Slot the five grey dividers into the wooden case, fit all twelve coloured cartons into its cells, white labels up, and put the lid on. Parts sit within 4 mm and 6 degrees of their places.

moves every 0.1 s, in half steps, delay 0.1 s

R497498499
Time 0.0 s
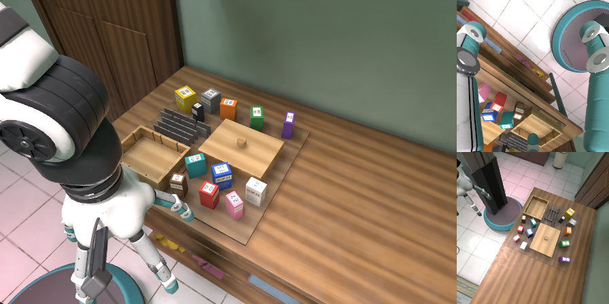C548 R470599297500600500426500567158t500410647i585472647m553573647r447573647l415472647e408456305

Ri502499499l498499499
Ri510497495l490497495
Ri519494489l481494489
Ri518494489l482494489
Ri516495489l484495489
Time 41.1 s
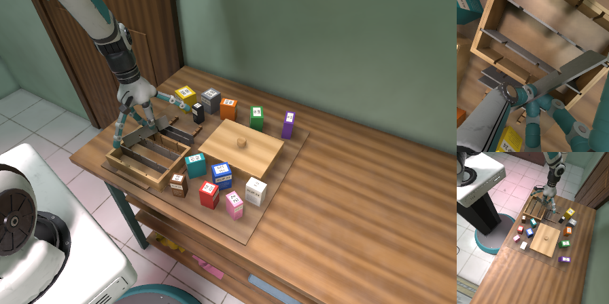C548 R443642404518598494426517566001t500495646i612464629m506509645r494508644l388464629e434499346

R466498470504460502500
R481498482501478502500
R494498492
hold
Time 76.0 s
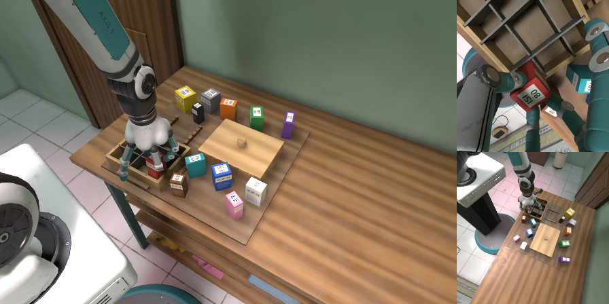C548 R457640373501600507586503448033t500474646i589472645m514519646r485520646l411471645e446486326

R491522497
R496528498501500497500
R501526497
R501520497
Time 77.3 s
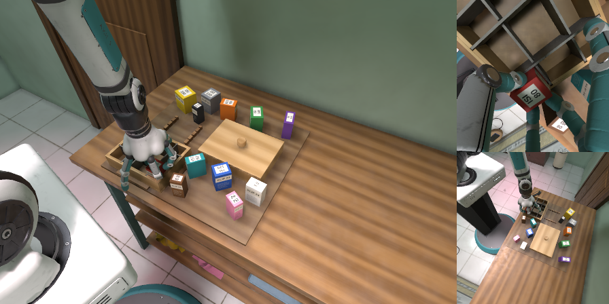C548 R456649373505600508586500448034t500474646i589472645m514520647r485520646l411471645e446490334

Rr499500500
R501494497t500499500m501501500r499501500
R504472495500498500500t500499500r499501500
R515452490500494500500t500497500m503503500r498503500
R541458478498482501500
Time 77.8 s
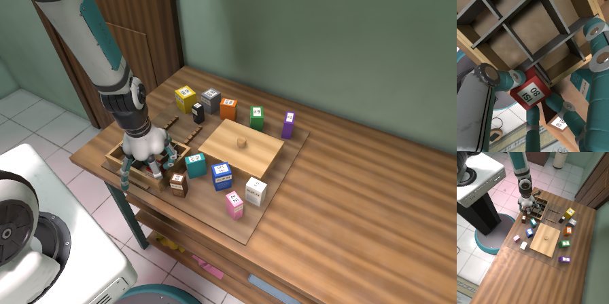C548 R457645373505600508586500449037t500472647i589472645m515521646r484522646l411471645e446487328

R565474468497468502500i510497495m503504500l490497495
R578488465497460502500i513495492l487495492
R578496465496452501500i513495492r499501500l487495492
R575498465494448499500i513496491l487496491
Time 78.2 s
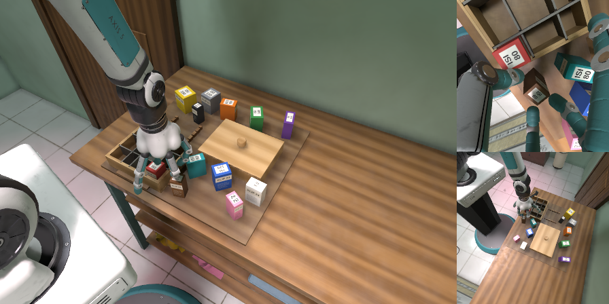C548 R471640366501600507596501472044t500469647i598468640m518524646r483524646l402468640e453485322

R578498462494444499500i509497493l491497493
R586498460494436499500i508498494l492498494
R594500454494432499500i506498495l494498495
R603500453493432497500
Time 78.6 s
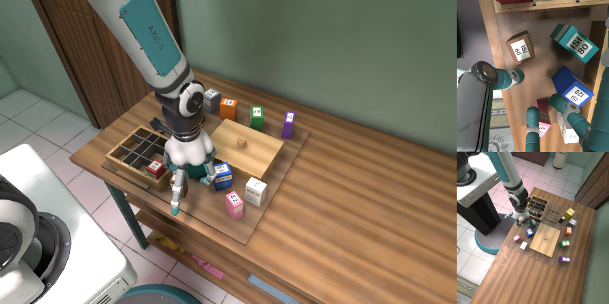C548 R488640358499600504599500516045t500469647i609465632m518525646r482525646l391465632e463487319

R599500454495438496500
R578508462496456498500
R552512473498476497500
R523508487498490497500
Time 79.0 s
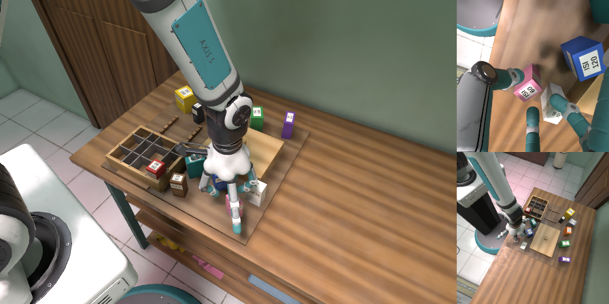C548 R507641349499600501585501552045t500469647i612464630m518525646r482525646l388464630e472489317

hold
hold
R499498498500500500500
Rt500501500
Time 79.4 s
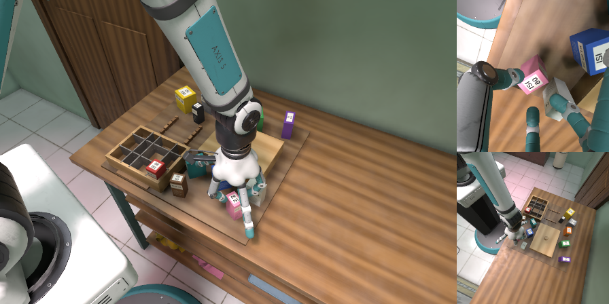C548 R509642349500600500584500554045t500469647i612464630m518525646r482525646l388464630e472490317

R502506499t500504500m498497500r502498500
R500518500t500505500m497496500r502497500
R499526498t500505500
R499530498t500505500m497496500r502497500
